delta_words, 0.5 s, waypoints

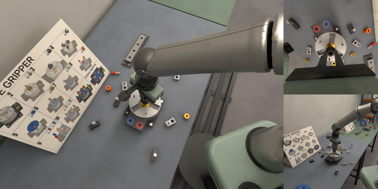R 18 561 228, 0 100 -1, -72 0 70, 23. Base. Camera 686, 1 92 39, 100 -1 0

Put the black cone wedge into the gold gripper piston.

R down 31 close 23 B500500500
